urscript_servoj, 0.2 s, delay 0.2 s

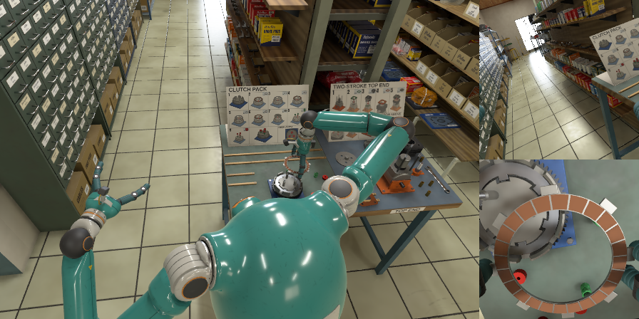R joints 101 98 -94 123 102 -76 69, 362 -349 126, 1 1 -100, 90 -43 0, 112, tips 0 -66 146, 12 67 146, -12 60 147. L joints -6 52 53 137 -77 53 -124, 360 334 338, 81 -58 -7, -56 -75 -36, 126, tips 0 75 145, 12 -74 147, -12 -74 147. Torso joints 478. Base. Camera -322 289 1011, 64 -33 -70, -43 -90 4
servoj([1.7621, 1.7086, -1.6337, 2.1490, 1.7772, -1.3204, 1.2021]) # right
rq_move(28) # right
set_thumb([0.000, -0.066, 0.146]) # right
set_index([0.012, 0.067, 0.146]) # right
set_middle([-0.012, 0.060, 0.147]) # right
servoj([-0.1096, 0.9048, 0.9238, 2.3972, -1.3355, 0.9290, -2.1645]) # left
rq_move(0) # left
set_thumb([0.000, 0.075, 0.145]) # left
set_index([0.012, -0.074, 0.147]) # left
set_middle([-0.012, -0.074, 0.147]) # left
set_torso([0.478])
set_base([0.000, 0.000, 0.0000])

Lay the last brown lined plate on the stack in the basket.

servoj([1.8359, 1.6714, -1.6666, 2.3193, 1.7559, -1.2939, 1.3758]) # right
rq_move(57) # right
set_thumb([0.000, -0.052, 0.148]) # right
set_index([0.012, 0.047, 0.149]) # right
set_middle([-0.012, 0.056, 0.148]) # right
servoj([-0.1074, 0.9086, 0.9365, 2.4009, -1.3309, 0.9289, -2.1583]) # left
set_torso([0.476])
